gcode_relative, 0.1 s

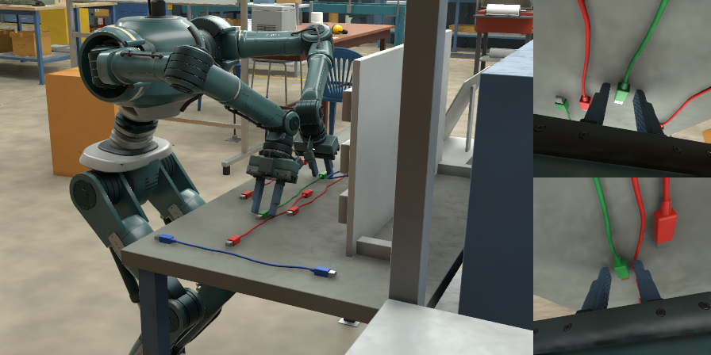R 439 -188 18, 0 -47 -88, 100 0 0, 33. L 438 156 16, 1 47 -88, -100 0 -1, 34. Base. Camera 1137 -1523 555, -44 85 -29, 89 46 0

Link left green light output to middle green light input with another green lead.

T1 G91 G1 X0.0 Y0.0 Z0.0 A-0.1 B-0.1 C0.0 S0.5
T2 G91 G1 X0.0 Y0.0 Z0.0 A0.0 B0.0 C0.0 S0.0
